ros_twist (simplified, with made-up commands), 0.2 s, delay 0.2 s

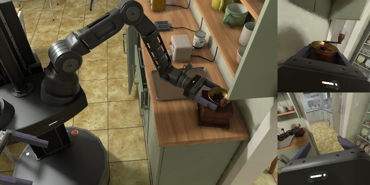R 445 -17 1072, 55 76 -35, 82 -56 6, 110. L 440 710 910, 92 38 -2, 38 -92 0, 93. Camera 852 70 1692, -58 34 -74, 51 86 0

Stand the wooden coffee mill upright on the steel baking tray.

right_twist: {linear: {x: 0.000, y: 0.000, z: 0.000}, angular: {x: 0.00, y: 0.00, z: 0.00}}
right_gripper: {position: 0.110}
left_twist: {linear: {x: 0.003, y: -0.002, z: -0.001}, angular: {x: -0.01, y: 0.01, z: 0.03}}
left_gripper: {position: 0.080}
